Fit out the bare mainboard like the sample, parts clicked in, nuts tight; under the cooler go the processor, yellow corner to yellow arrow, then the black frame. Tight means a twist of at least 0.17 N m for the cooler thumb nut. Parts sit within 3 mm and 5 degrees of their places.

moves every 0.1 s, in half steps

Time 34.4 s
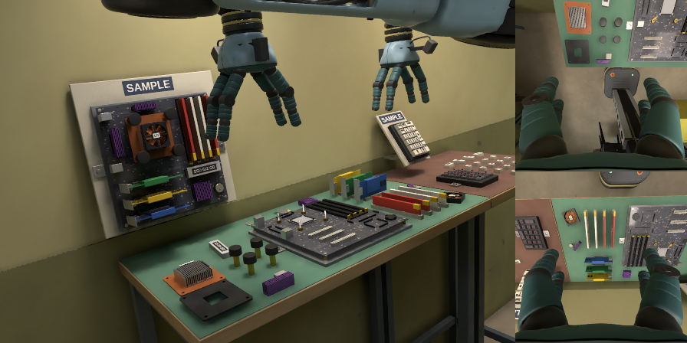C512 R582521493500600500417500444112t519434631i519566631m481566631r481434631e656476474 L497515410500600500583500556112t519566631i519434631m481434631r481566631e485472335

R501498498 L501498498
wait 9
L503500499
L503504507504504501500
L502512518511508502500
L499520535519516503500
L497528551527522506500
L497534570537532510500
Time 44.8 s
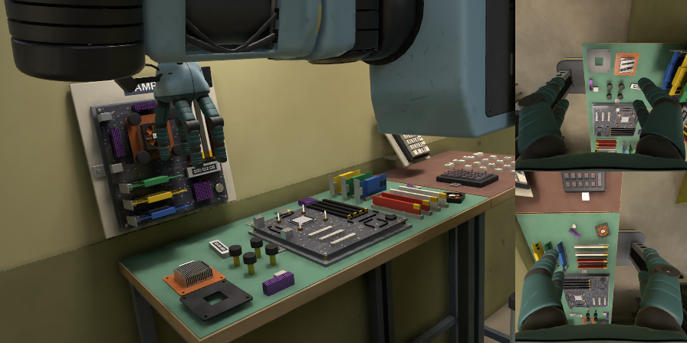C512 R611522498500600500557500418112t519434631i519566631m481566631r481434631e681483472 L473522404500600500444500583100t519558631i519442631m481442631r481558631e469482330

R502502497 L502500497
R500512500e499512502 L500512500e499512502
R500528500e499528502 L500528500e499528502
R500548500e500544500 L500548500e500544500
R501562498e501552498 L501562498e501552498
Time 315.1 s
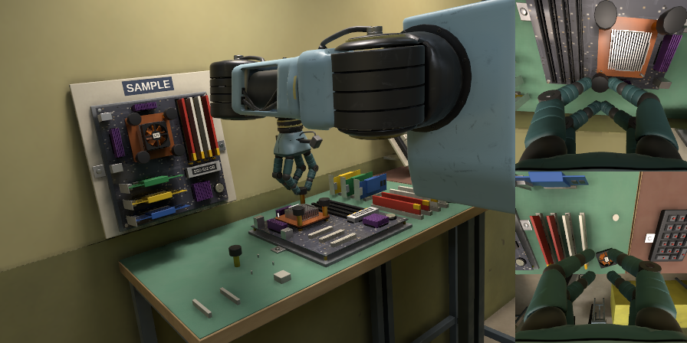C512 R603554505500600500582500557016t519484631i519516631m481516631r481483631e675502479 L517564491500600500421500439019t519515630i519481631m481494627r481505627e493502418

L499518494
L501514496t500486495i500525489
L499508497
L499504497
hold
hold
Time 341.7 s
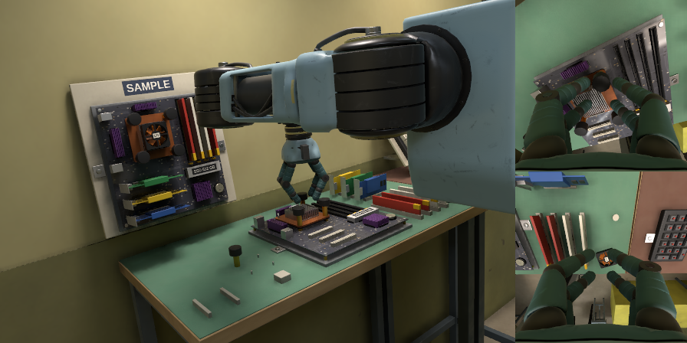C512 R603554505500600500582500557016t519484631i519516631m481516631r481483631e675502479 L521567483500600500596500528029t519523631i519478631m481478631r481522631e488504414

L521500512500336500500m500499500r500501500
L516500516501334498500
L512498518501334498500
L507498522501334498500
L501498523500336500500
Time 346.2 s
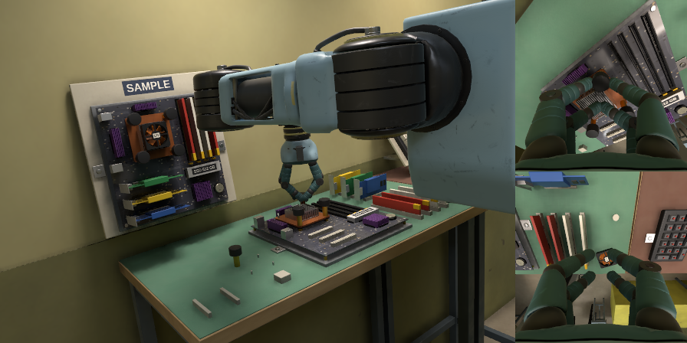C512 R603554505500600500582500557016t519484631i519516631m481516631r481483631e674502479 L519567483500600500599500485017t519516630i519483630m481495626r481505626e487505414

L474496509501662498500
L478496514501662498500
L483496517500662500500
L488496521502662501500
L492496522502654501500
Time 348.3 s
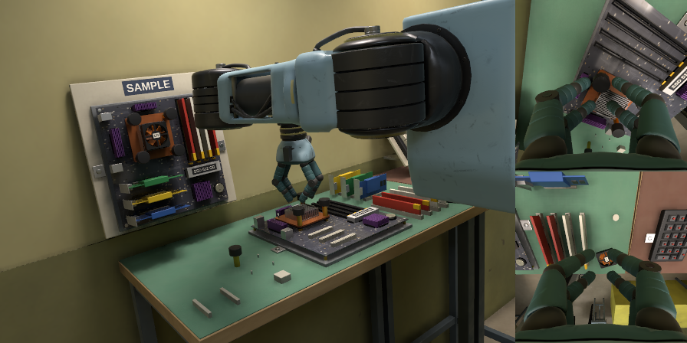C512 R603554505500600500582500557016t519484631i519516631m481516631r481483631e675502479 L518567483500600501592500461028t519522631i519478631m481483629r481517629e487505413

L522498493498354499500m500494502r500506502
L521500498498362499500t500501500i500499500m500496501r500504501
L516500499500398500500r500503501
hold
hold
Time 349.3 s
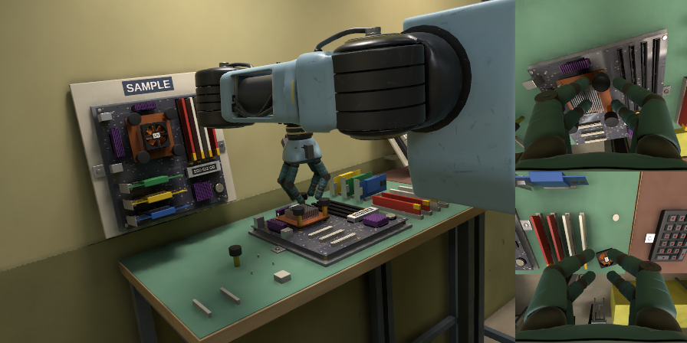C512 R603554505500600500582500557016t519484631i519516631m481516631r481483631e675502479 L521567483501600500594499534030t519523631i519477631m481478631r481523631e488504414

hold
Lt500496500i500504500r500495500
Lt500496500i500504500m500504500r500495500
Lt500496500i500504500r500495500
Lt500501500i500499500m500504501r500495500
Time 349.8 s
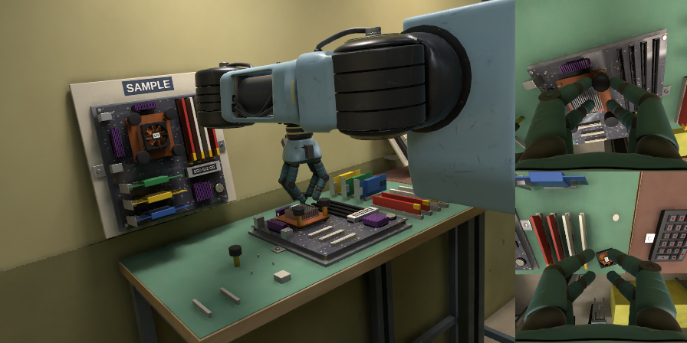C512 R603554505500600500582500557016t519484631i519516631m481516631r481483631e675502479 L521567483501600500594499534022t519518631i519481631m481484631r481515631e488504414

Li500499500m500504501r500495500
Lm500504500r500495500
Lm500505500r500495500
Lm500505500r500495500
Lm500505500r500495500
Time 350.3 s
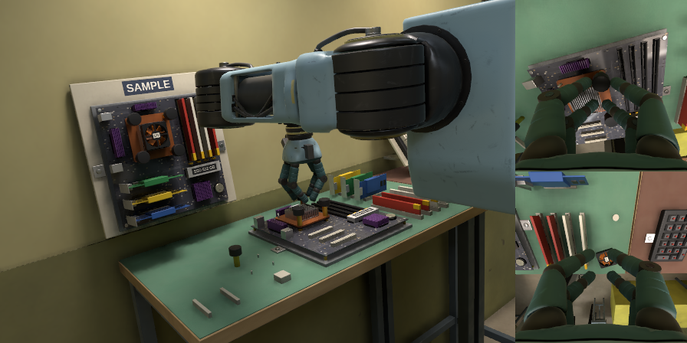C512 R603554505500600500582500557016t519484631i519516631m481516631r481483631e675502479 L521567483501600500594499534024t519520631i519480631m481490631r481508631e488504414

Lm500505500r500495500
Lm500505500
Lt500492498i500513496m500511495r500489495
Lt500477490i500534483m500530479r500470479
Lt500498500i500504499m500506498r500494498
Lt500484493i500525488m500525485r500475484
Lt500472484i500541471m500540466r500460465
Lt500465478i500548460m500546453r500455452
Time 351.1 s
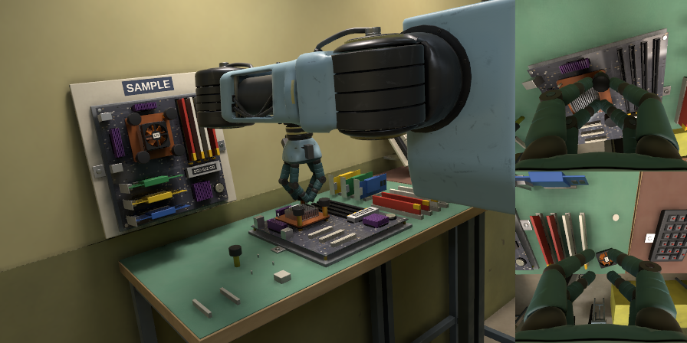C512 R603554505500600500582500557016t519484631i519516631m481516631r481483631e675502479 L521567483501600500594499534018t519517630i519483630m481495631r481504631e488504414

hold
L498498496502514501500t500467479
L493498495502538501500
L489498495500562500500
L486496495500576500500
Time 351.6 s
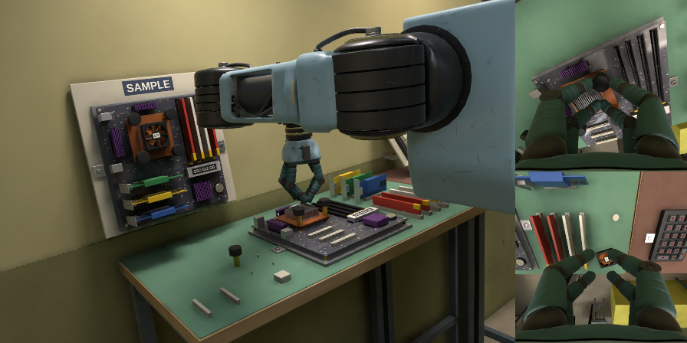C512 R603554505500600500582500557016t519484631i519516631m481516631r481483631e675502479 L521567483500600500599500515017t520516629i519483630m481495631r481504631e487504414

L485496497500584500500
L486498500500586500500
L487498501502574501500
hold
hold
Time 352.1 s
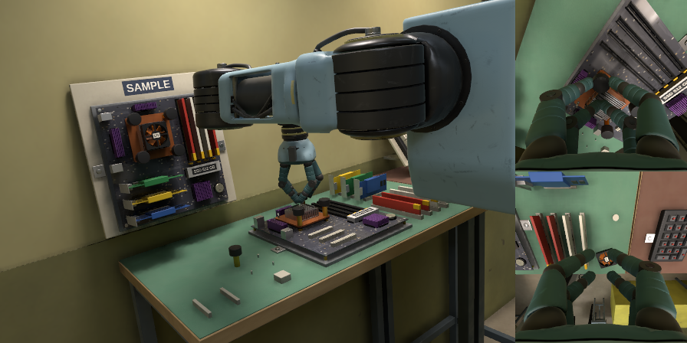C512 R603554505500600500582500557016t519484631i519516631m481516631r481483631e675502479 L518567484500600500595500469017t521516629i519483630m481495631r481504631e487505414

L496496495501510498500
hold
hold
hold
L495496497500526500500
L491496499500550500500
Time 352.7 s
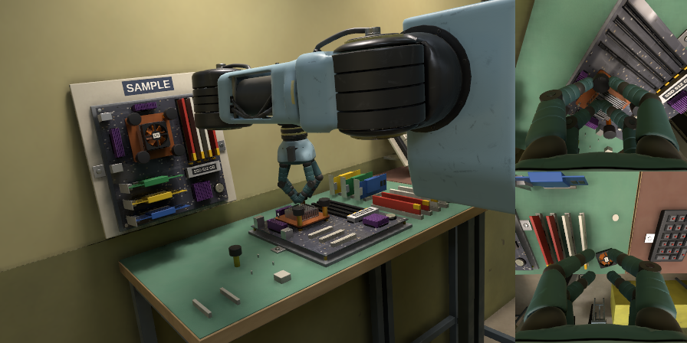C512 R603554505500600500582500557016t519484631i519516631m481516631r481483631e675502479 L518567484500600500594500465017t521516629i519483630m481495631r481504631e486505413

L487496501500570500500
L487498501500574500500t497468480i501547461
L489496495500556500500i501546461
Li501545462
L491496489i502544462
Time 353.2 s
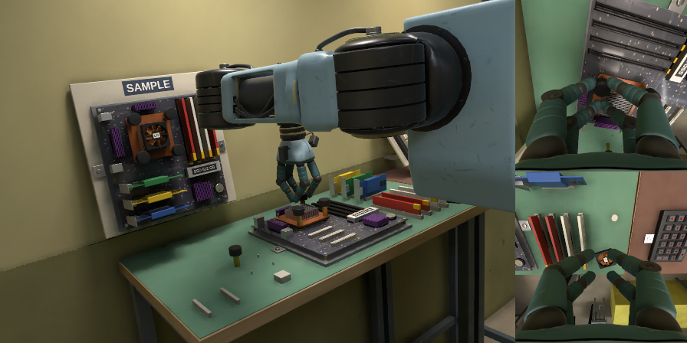C512 R603554506500600500583500556016t519484631i519516631m481516631r481483631e675502479 L518567486500600500572500431012t520514629i519486629m481495631r481504631e487505414

hold
L489496485500502500500
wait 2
L489496485
Lt499483492i500527485m500528481r500472481
Lt500500501i500501500m500501500r500501500
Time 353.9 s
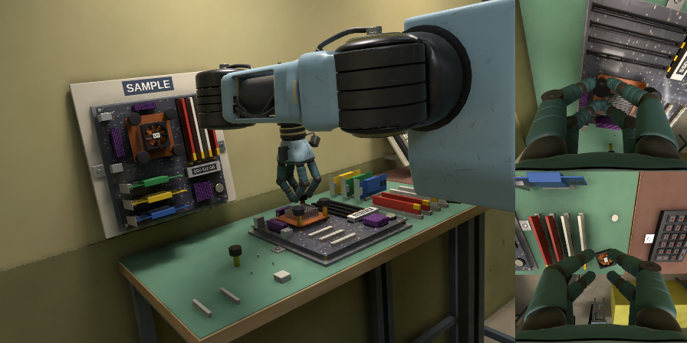C512 R603554506500600500582500557016t519484631i519516631m481516631r481483631e674502479 L518567486500600500571500430012t520514629i519486629m481495631r481504631e487505414

Lt500502500i500498500m500498500r500502500
Lt499504500i500497500m500496500r500504500
Lt499509500i500492500m500485500r500514500
Lt499511501i500491500m500484500r500517500
Lt499510501m500486500
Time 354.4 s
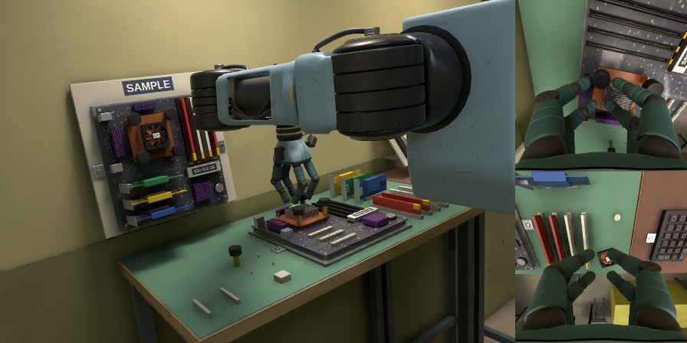C512 R602554505500600500582500557016t519484631i519516631m481516631r481483631e674502479 L516567484500600500571500430032t519524630i519477631m481483631r481516631e486505413

Lt499501501i500499501
L501494498t500496500i500502500
L498488496t500496500
L494480491500496500500i500501500
L490472483500490500500
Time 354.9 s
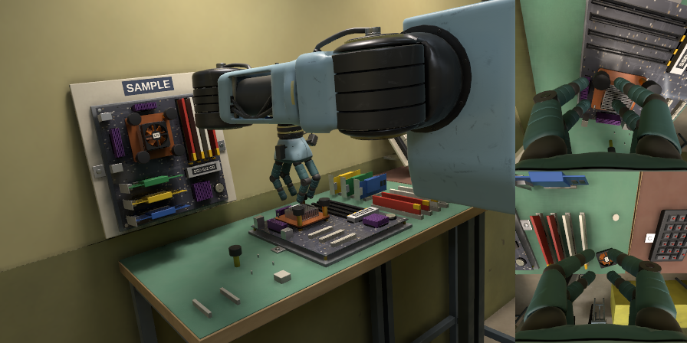C512 R603554505500600500582500557016t519484631i519516631m481516631r481483631e675502479 L516566484500600500571500430034t519525631i519475631m481476631r481524631e487504413

L482468466500476500500
L470466445500460500500
L453470421500442500500
L438478399500424500500
L428490382500412500500
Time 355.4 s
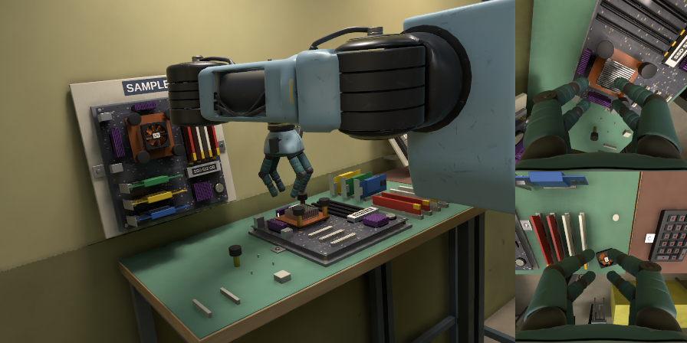C512 R603554505500600500582500557016t519484631i519516631m481516631r481483631e675502479 L510560474500600501588500452034t519525631i519475631m481476631r481524631e477501404

L424502374498406499500
L423512372498404499500
L423520372498404499500
L425528373498406499500e460508368
L428534380498410499500e473506374
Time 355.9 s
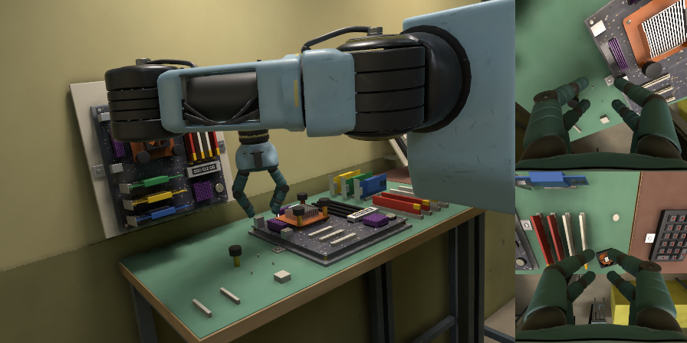C512 R603554505500600500582500557016t519484631i519516631m481516631r481483631e675502479 L495562450500600501599500514034t519525631i519475631m481476631r481524631e465502379

L437538394498420499500
L451536413498434499500
L464530436498452499500
L478520461497470501500
L488514479497484501500
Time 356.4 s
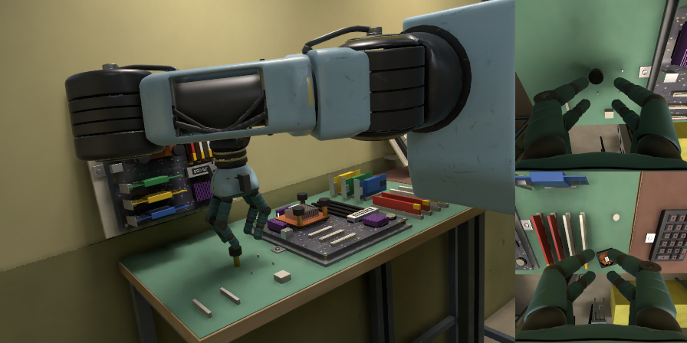C512 R603554505500600500582500557016t519484631i519516631m481516631r481483631e674502479 L485569434500600501584499554034t519525631i519475631m481476631r481524631e462504360

L495506489
hold
hold
hold
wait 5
L503500499
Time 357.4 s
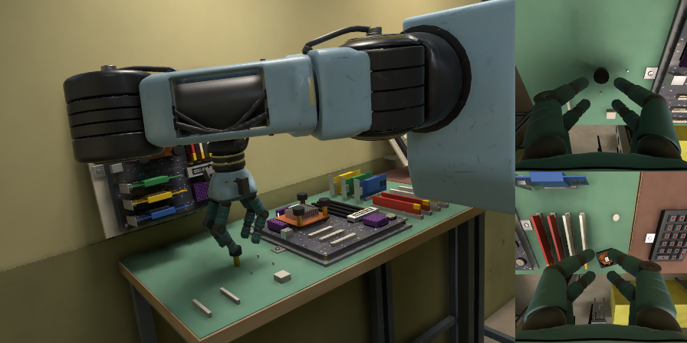C512 R603554505500600500582500557016t519484631i519516631m481516631r481483631e674502479 L484569433500600500582500557034t519525631i519475631m481476631r481524631e462504360

hold
hold
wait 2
L500502500t500501500i500499500m500499500r500501500
L498506499
L498512499
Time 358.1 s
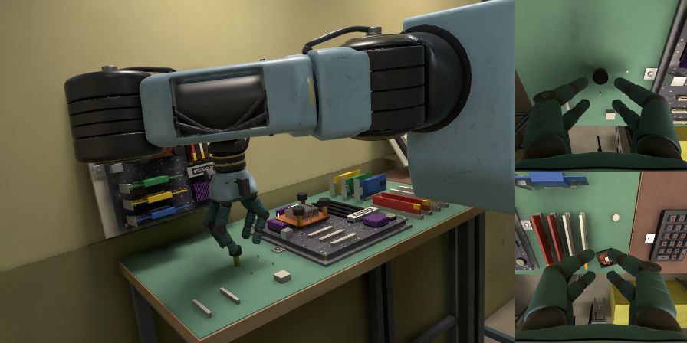C512 R603554505500600500582500557016t519484631i519516631m481516631r481483631e674502479 L484570433500600500582500557035t519526631i519475631m481475631r481525631e462504360

L498518499
L500522500
L500524500
L500520500
hold
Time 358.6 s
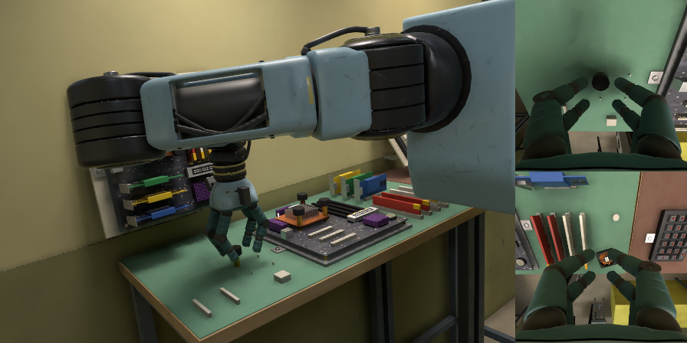C512 R603554505500600500582500557016t519484631i519516631m481516631r481483631e674502479 L484574433500600500582500557035t519526631i519475631m481475631r481525631e462505361

L501506498
hold
hold
hold
Lt500495500i500506500m500506500r500494500
Lt500489500i500511500m500511500
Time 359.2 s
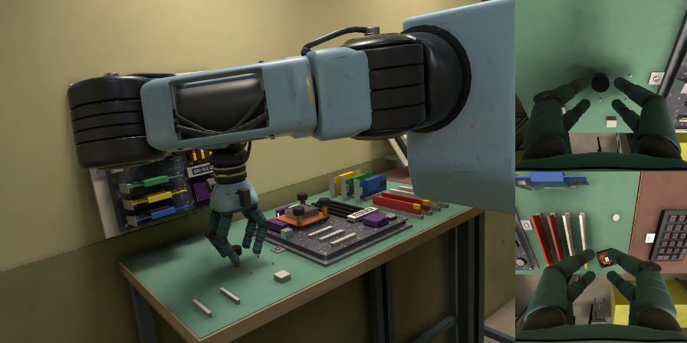C512 R603554505500600500582500557016t519484631i519516631m481516631r481483631e674502479 L484575433500600500582500557031t519523631i519477631m481477631r481523631e462506361

Lm500506500r500494500
Lt500495500i500505500m500506500r500494500
Lt500499499m500502499r500498499
Lt500494498i500512496m500510497r500491497
Lt500488496i500520492m500517493r500484493
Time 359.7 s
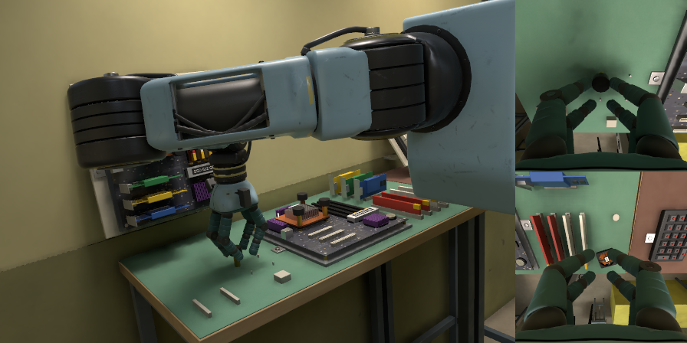C512 R603554505500600500582500557016t519484631i519516631m481516631r481483631e674502479 L484575433500600500582500557020t519518631i519482632m481488630r481514630e462506361

Lt500485494i500525489m500521490r500480491
Li500523489m500515492
L499494497t500484494i500525489r500489495
L499486497m500511495
L501474498
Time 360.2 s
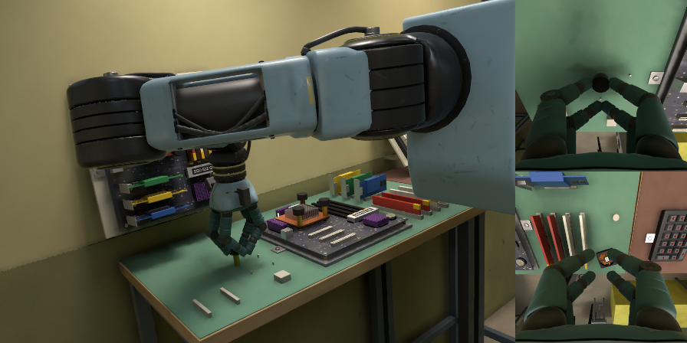C512 R603554505500600500582500557016t519484631i519516631m481516631r481483631e674502479 L484574433500600500582500557019t519517631i519482631m481495627r481507627e462506361

L501462498500496500500
L502454504500488500500
L505452511500474500500
L510458521500454500500
L512464532500432500500
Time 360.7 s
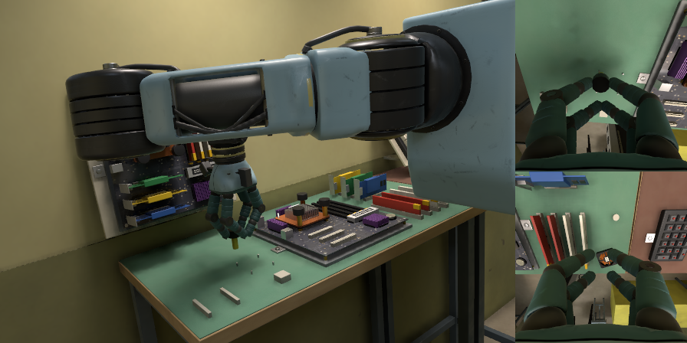C512 R603554505500600500582500557016t519484631i519516631m481516631r481483631e674502479 L485566435500600500572500569019t519517631i519482631m481496627r481507627e462503361

L516472543500412500500
L519476550500396500500e505486557
L521478554500388500500
L520480555500382500500
L520482555500382500500
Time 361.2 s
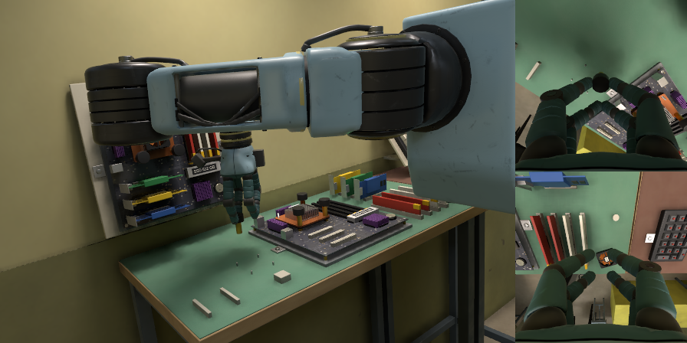C512 R603554505500600500582500557016t519484631i519516631m481516631r481483631e674502479 L488561446500600500509500600019t519517631i519482631m481496627r481507627e463501372

L520484555502380501500
L521486554502380501500
L523488555502380501500
L522490556501380498500e519490557
L522492556501380498500
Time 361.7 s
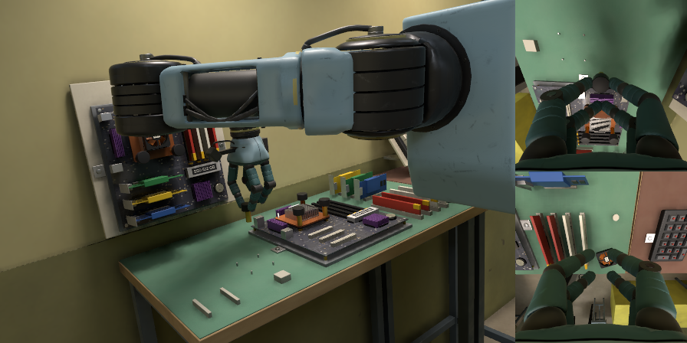C512 R603554505500600500582500557016t519484631i519516631m481516631r481483631e675502479 L492559457500600500434500575019t519517631i519482631m481496627r481507627e466500384

L520494555501380498500
L520496555502380501500
L520498555502382501500
L520500555502382501500
L520502555500382500500
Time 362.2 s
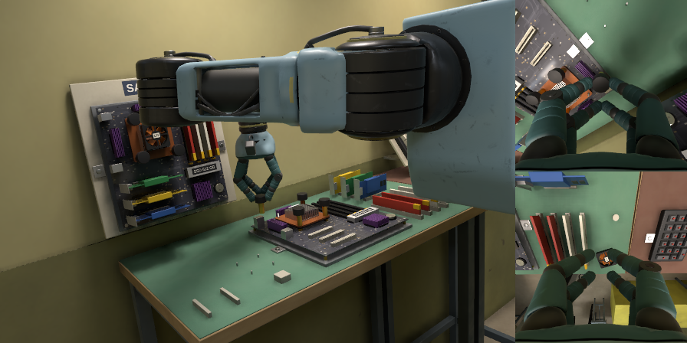C512 R603554505500600500582500557016t519484631i519516631m481516631r481483631e675502479 L496559468500600500400500503019t519517631i519482631m481496627r481507627e471499395

L521504554500382500500
L520508552501386498500
L519510547503396499500
L513512538502414501500
L510514528502434501500
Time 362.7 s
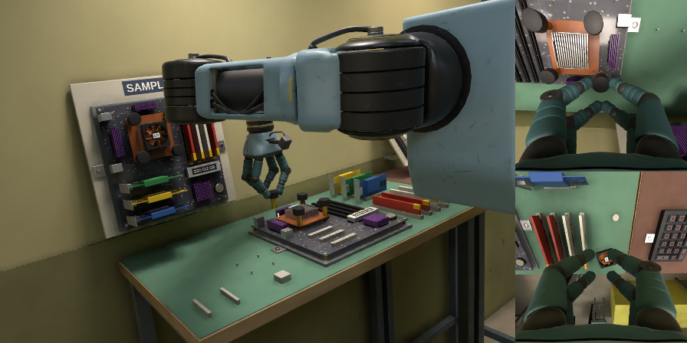C512 R603554505500600500582500557016t519484631i519516631m481516631r481483631e675502479 L500560478500600500422500437019t519517631i519482631m481496627r481507627e478500404

L506514516502458501500
L504512508503476499500
hold
hold
L499500497
L499500497500500500500
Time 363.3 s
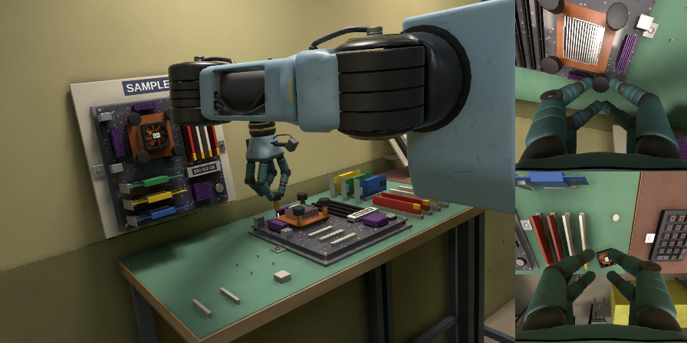C512 R603554505500600500582500557016t519484631i519516631m481516631r481483631e675502479 L501562480500600501432500426019t519517631i519482631m481496627r481507627e479501406

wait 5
L498498496
hold
hold
hold
L501500496
L502502494
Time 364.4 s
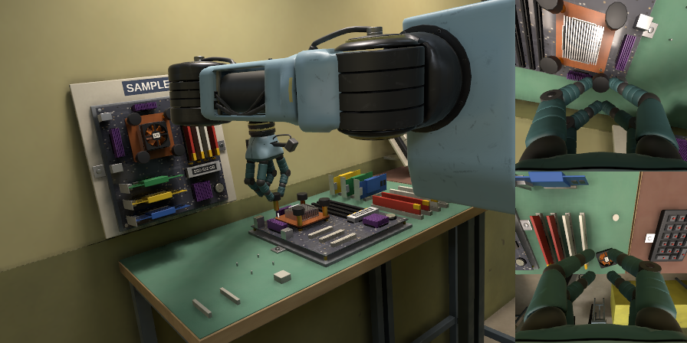C512 R603554505500600500582500557016t519484631i519516631m481516631r481483631e675502479 L501563480500600500432500426019t519517631i519482631m481496627r481507627e479501406

L503506495
L503510495
L503514495
L501518496
L501518496
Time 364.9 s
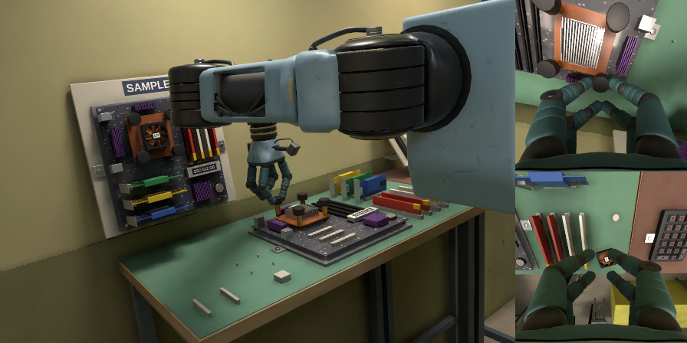C512 R603554505500600500582500557016t519484631i519516631m481516631r481483631e675502479 L501565480500600500432500426019t519517631i519482631m481496627r481507627e479502406

L499514497
L499508497
L499504497500500500500
hold
hold
L506502502500550500500t500484494i500528487m500513493r500486493
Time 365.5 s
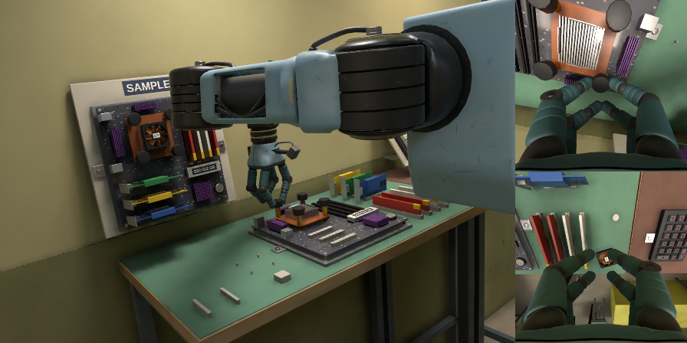C512 R603554505500600500582500557016t519484631i519516631m481516631r481483631e675502479 L501566480500600500432500426019t519517631i519482631m481496627r481507627e479503406

L511500505500598500500t500482493i500530485m500515491r500485492
L518500505500640500500r500484492
L522500503500656500500r500485492
L523502499500662500500
L523502494500662500500e506498509
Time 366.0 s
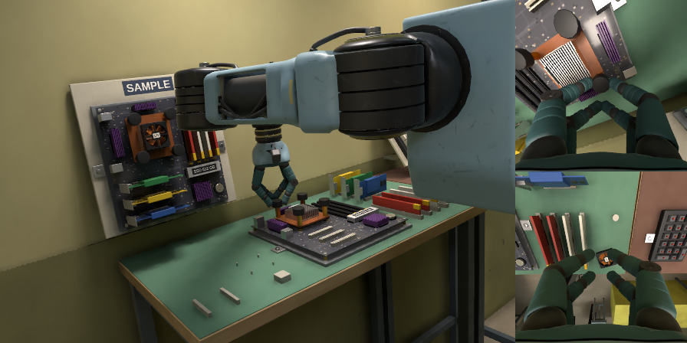C512 R603554505500600500582500557016t519484631i519516631m481516631r481483631e675502479 L504566481500600500400500500018t519517631i519482631m481496627r481506627e481504408

L522500489500662500500t500483493i500529485m500514492r500486492
L520500485500662500500
L516500480500662500500
L514500476500662500500
L508500474500662500500
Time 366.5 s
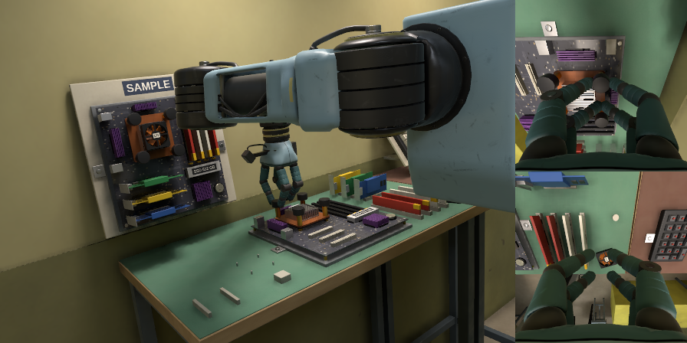C512 R603554505500600500582500557016t519484631i519516631m481516631r481483631e675502479 L508567479500600500455500589018t519517631i519483631m481496627r481506627e481503408

L504500473500662500500
L498500472500662500500
L492500473500662500500
L487500476498662499500
L483500479498662499500
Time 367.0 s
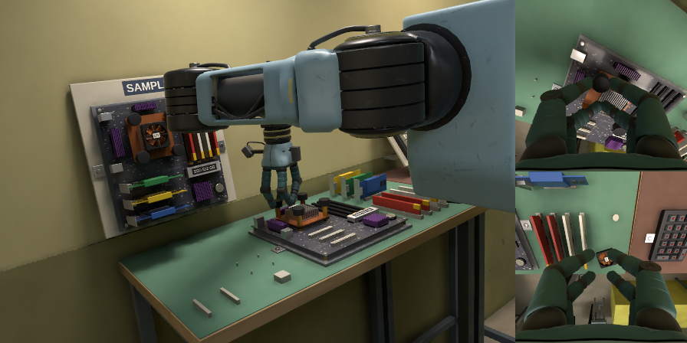C512 R603554505500600500582500557016t519484631i519516631m481516631r481483631e675502479 L508567474499600500559500580018t519517631i519483631m481496627r481506627e477504404

L480500484498662499500
L477500487500662500500
L476500493500662500500
L475500497500662500500t500482493i500529485m500515491r500485492
L476500503500662500500
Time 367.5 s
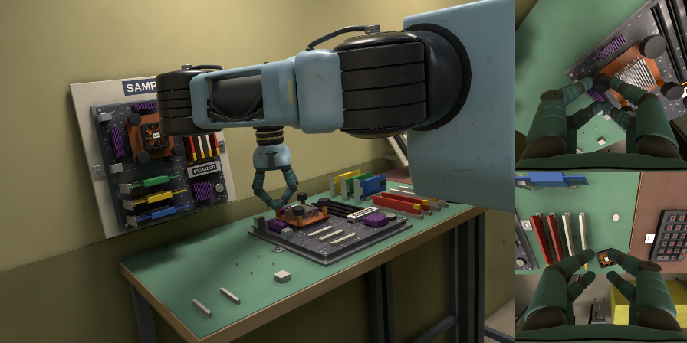C512 R603554505500600500582500557016t519484631i519516631m481516631r481483631e675502479 L504567473500600500599500483018t519517631i519483631m481496627r481506627e475504401

L478500507500662500500
L482500512500662500500e506496512
L487500515500662500500
L490500518500662500500
L495500518500654500500
